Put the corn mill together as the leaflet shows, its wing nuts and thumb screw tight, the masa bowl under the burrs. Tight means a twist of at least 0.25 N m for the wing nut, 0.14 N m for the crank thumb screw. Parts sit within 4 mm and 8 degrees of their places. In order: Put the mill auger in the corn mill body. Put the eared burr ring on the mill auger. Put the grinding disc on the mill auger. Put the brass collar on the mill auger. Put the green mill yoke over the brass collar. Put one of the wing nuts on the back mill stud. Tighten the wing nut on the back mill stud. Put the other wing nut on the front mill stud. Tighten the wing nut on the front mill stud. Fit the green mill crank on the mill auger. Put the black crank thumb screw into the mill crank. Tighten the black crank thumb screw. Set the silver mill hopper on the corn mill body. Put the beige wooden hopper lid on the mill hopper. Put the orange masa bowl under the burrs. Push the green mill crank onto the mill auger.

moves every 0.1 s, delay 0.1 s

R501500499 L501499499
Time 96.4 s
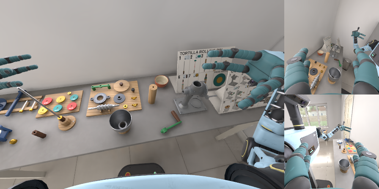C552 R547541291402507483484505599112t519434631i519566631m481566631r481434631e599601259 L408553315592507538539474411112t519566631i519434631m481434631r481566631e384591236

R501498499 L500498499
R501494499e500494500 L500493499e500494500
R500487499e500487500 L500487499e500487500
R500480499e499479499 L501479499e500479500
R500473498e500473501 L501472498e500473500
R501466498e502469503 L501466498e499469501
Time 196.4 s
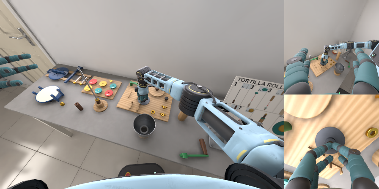C552 R501653357494600495530497405000t519495631i519508631m481526629r481497629e546576300 L408552315592507538539474411112t519566631i519434631m481434631r481566631e384591237

R502482499
R502479498t500502499
R502477498i500496498
R502474499t500499500i500498500m500497501r500499502
R501472499
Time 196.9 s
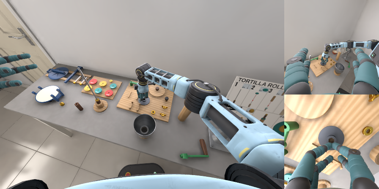C552 R501647357495600497529499404000t519495631i519508631m481524630r481497629e552574301 L408552315592507538539474411112t519566631i519434631m481434631r481566631e384591236

R501478499m500497501
Rm500496501
R501495498500500500500t500501500i500498499m500495500
Rm500495500
Rt500502500i500497499m500494500
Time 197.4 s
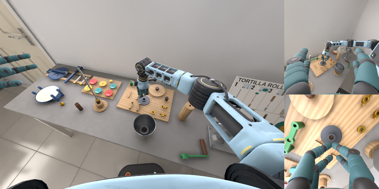C552 R501639357495600497529499404000t519493631i519507632m481519631r481496631e554571302 L408552315592507538539474411112t519566631i519434631m481434631r481566631e384591236

Rm500495500
R502500499500496500500t500487500i500512500m500503500r500485500
R503501498501489500500t500480499i500520499m500513500r500477500
R504502498501479500500t500481499r500479500
R505503498501471499500
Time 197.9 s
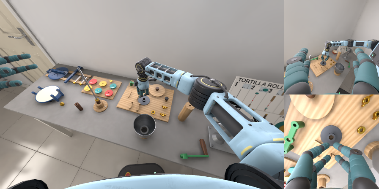C552 R501639356495600497533499406016t519483632i519516632m481518631r481485632e555571302 L408552315592507538539474411112t519566631i519434631m481434631r481566631e384591236

R506503498501464499500
R506503498501459499500
R506503498501456500500
R506503498501455500500
R506503497501455500500
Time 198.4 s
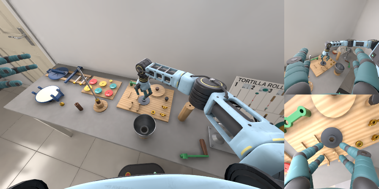C552 R503641356498600497572499431038t519473631i519527631m481527631r481473631e555571302 L408552315592507538539474411112t519566631i519434631m481434631r481566631e384591236

R506502497501455499500
R505502498501455499500
R505502498500455499500
R505503498500455499500
R506503498500455499500
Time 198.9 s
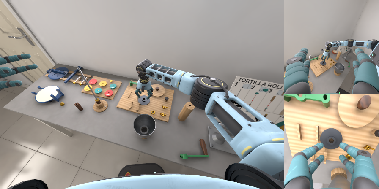C552 R505642356501600497599499486038t519473631i519527631m481527631r481473631e555571302 L408552315592507538539474411112t519566631i519434631m481434631r481566631e384591236

R506503498499455500500
R506503498499455500500
R506503498499458500500
R505503498499462499500
R505502498499469499500
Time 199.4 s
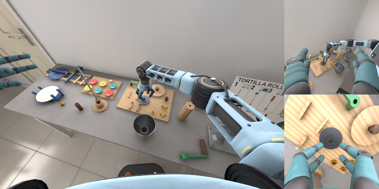C552 R507643355503600498589498546038t519473631i519527631m481527631r481473631e556570302 L408552315592507538539474411112t519566631i519434631m481434631r481566631e384591236

R504502498499475499500
R504501498499483500500
hold
hold
R501500498500499500500
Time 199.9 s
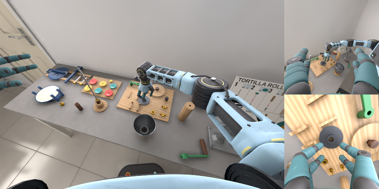C552 R508644355505600498569498572038t519473631i519527631m481527631r481473631e557570302 L408552315592507538539474411112t519566631i519434631m481434631r481566631e384591236

hold
hold
R501499499
R501501499
R501510499
R501520499
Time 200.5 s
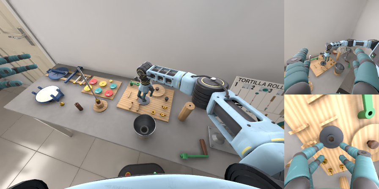C552 R508645355505600498569498573038t519473631i519527631m481527631r481473631e556570302 L408552315592507538539474411112t519566631i519434631m481434631r481566631e384591236

R502526498500499500500
R502526499
R502523498
R502519498
R502513498
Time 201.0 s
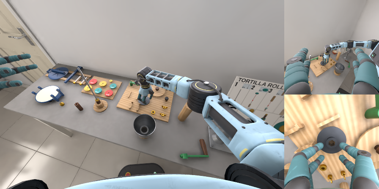C552 R508653355505600497568499573038t519473631i519527631m481527631r481473631e553574301 L408552315592507538539474412112t519566631i519434631m481434631r481566631e384591236

hold
hold
hold
hold
Rt500504501i500496501m500494500r500506500
hold
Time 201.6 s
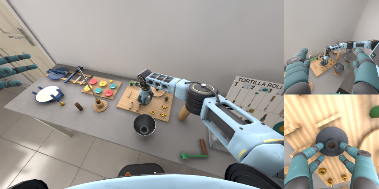C552 R508656355505600497568499574038t518473631i519527631m481527631r481473631e551576300 L408552315592507538539474411112t519566631i519434631m481434631r481566631e384591236

Rt500504500i500495500m500494500r500506500
Rt500506500i500494500m500494500r500506500
Ri500494500m500494500r500506500
Rt500505500i500499500m500494500r500506500
R502502499t500505500m500494500r500506500
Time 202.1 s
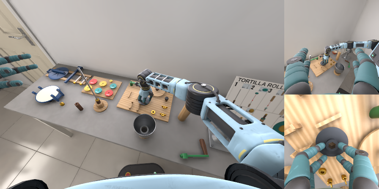C552 R508656355504600497568499573029t518478631i519522632m481519631r481481631e552576300 L408552315592507538539474411112t519566631i519434631m481434631r481566631e384591236

Rt500506500m500494500r500506500
Rt500501500m500494500r500506500
Rm500494500r500506500
Rm500494500r500506500
Rm500494500r500506500
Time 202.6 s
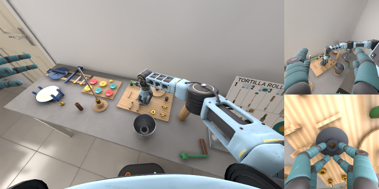C552 R508656355504600497568499574027t518480631i519523632m481511631r481490631e552576300 L408552315592507538539474411112t519566631i519434631m481434631r481566631e384591236

Rt500504499i500494498m500496498r500505498
Rt500510497i500484495m500487493r500513493
Rt500516494i500475490m500479487r500521487
Rt500517493i500473489m500477486r500522486
Rt500517493r500522486
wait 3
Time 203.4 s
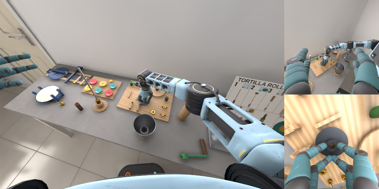C552 R508656355505600498568499573023t518481630i519521631m481505630r481495630e552576300 L408552315592507538539474411112t519566631i519434631m481434631r481566631e384591236

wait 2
R502495499
R502489499
R501483500
R500478499
R500475498500500501500
R503472497500501502500
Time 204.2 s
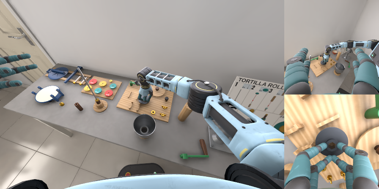C552 R508652355505600497568498573023t518481630i519521631m481505630r481495630e553574300 L408552315592507538539474411112t519566631i519434631m481434631r481566631e384591235

R508465495501503504500
R516458490502505507500
R524448485503508511500
R531440481503511515500
R534434479502513518500
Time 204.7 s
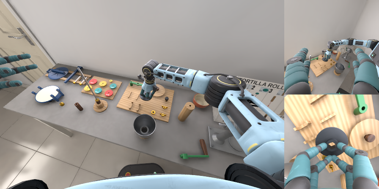C552 R512637352497600500572502569023t518481630i519521631m481505630r481495630e568568302 L408552315592507538539474411112t519566631i519434631m481434631r481566631e385591235

R535432478502513520500
R534434479501512519500
R532438480500511518500
R527447483500509514500
R522457486499507510500
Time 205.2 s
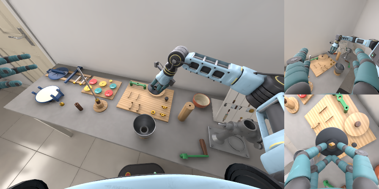C552 R524612344473596507580519557023t518482630i519521631m481505630r481495630e596561292 L408552315592507538539474411112t519566631i519434631m481434631r481566631e384591236

R514472491499504506500
hold
hold
hold
hold
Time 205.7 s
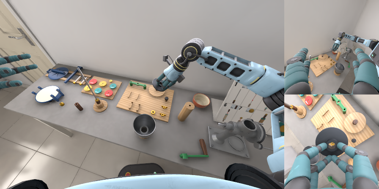C552 R528603341467594507581525553023t518482630i519521631m481505630r481495630e604558287 L408552315592507538539474411112t519566631i519434631m481434631r481566631e384591236

hold
B499497500
B494490500
B488478500
R504498497501500501500 B481466500
B476456500
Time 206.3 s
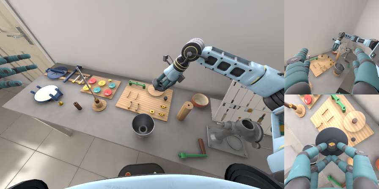C553 R529603341467594507581524553023t518482630i519521631m481505630r481495630e606558285 L408553314592507538539474412112t519566631i519434631m481434631r481566631e386591234

B471449500
B469444500
B467441501
B468442501
B470445500
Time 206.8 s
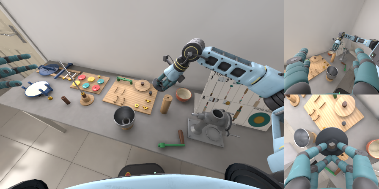C552 R528603341466594508581525553023t518482630i519521631m481505630r481495630e604558286 L408552315592507538539474411112t519566631i519434631m481434631r481566631e384591236

B473452500
B477460500
B483470500
B490481500
hold
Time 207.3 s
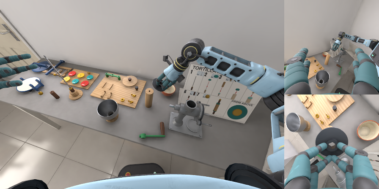C552 R528603342466594508581525553023t518482630i519521631m481505630r481495630e602559287 L408552315592507538539474411112t519566631i519434631m481434631r481566631e382591237

hold
hold
hold
hold
hold
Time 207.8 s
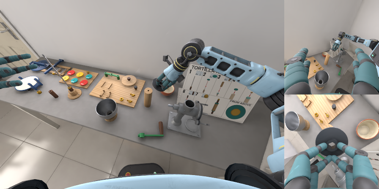C552 R528603341467594507581525553023t518482630i519521631m481505630r481495630e605558286 L408553315592507538539474412112t519566631i519434631m481434631r481566631e385591235

hold
hold
Rt500515495i500473488
hold
hold
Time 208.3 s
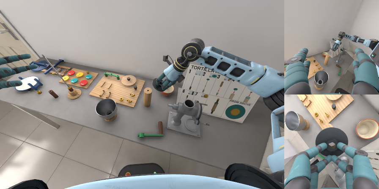C552 R528603341466594507581525553023t518482630i519521631m481505630r481495630e604558286 L408552315592507538539474412112t519566631i519434631m481434631r481566631e384591236

R517494492500503506500
R533491486500507512500
R553486478500512519500
R566483472499514524500
R574483468498515527500
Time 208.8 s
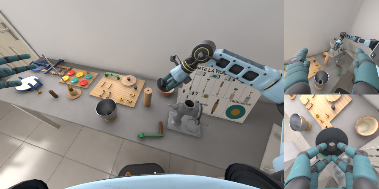C552 R535601338458590510581533549023t518481630i519521631m481505630r481495630e612558278 L408552315592507538539474411112t519566631i519434631m481434631r481566631e384591235

R577486465497516528500
R577491463495516529500
R576497462494515529500
R574506460492514531500e506477435
R572515459491513532500e500484452
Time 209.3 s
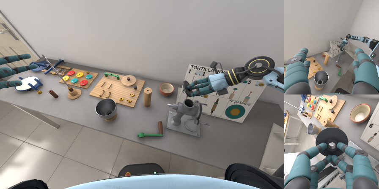C552 R563597325430570518571563531023t518482630i519521631m481505630r481495630e626550243 L408552315592507538539474411112t519566631i519434631m481434631r481566631e384591236

R567527458490512535500e500497471
R560539457488511538500e500506493
R546549461487509540500
R531556465487506539500
R516553474489504534500
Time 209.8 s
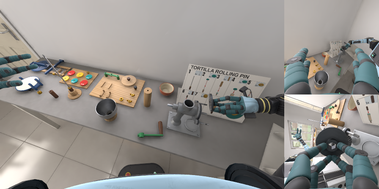C552 R587607309408533523536593510023t518482630i519521631m481505630r481495630e626548232 L408552315592507538539474411112t519566631i519434631m481434631r481566631e384591236

R506545482492502527500
R500530489495501517500
hold
hold
hold
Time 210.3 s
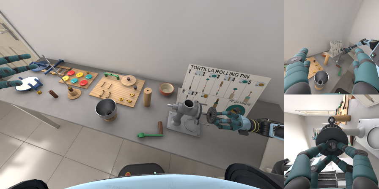C552 R591622302403501525501600500023t518482630i519521631m481505630r481495630e624560247 L408552315592507538539474412112t519566631i519434631m481434631r481566631e383591236

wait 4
R499499499
hold
hold
R498499499
R496498500500501500500
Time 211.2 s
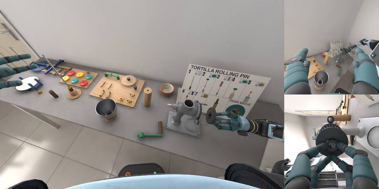C552 R590623301403501525501600499023t518482630i519521631m481505630r481495630e624560248 L408552315592507538539474411112t519566631i519434631m481434631r481566631e384591236

R494497501500502500500
R492497501501502499500
R492497501501502499500
R492498502
R493498502
